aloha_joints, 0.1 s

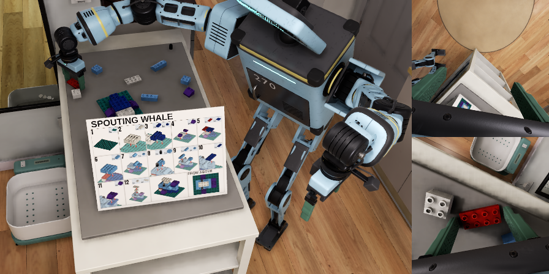R joints -52 113 53 49 111 -75 -25, 473 -694 29, -1 0 -100, 3 -100 0, 76. L joints 151 34 -106 44 107 -114 -86, 583 395 380, 0 0 -100, 100 -10 0, 110. Torso joints 414. Base. Camera 1285 542 1296, -55 -39 -74, -63 77 6
[2.635, 0.597, -1.843, 0.776, 1.869, -1.985, -1.495, 1.00, -0.906, 1.967, 0.925, 0.848, 1.932, -1.309, -0.432, 0.69, 0.414, 0.000, 0.000, 0.000]

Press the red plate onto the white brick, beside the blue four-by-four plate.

[2.634, 0.596, -1.843, 0.775, 1.869, -1.985, -1.495, 1.00, -0.908, 1.969, 0.925, 0.842, 1.935, -1.309, -0.432, 0.69, 0.414, 0.000, 0.000, 0.000]
